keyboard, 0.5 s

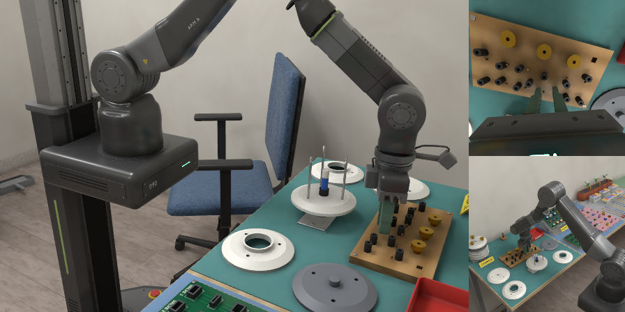R 285 443 720, 0 100 -1, -23 -1 -97, 22. Base. Camera 480, 0 39 92, 100 0 0

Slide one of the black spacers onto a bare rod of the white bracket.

> d10 r25 w9 e26
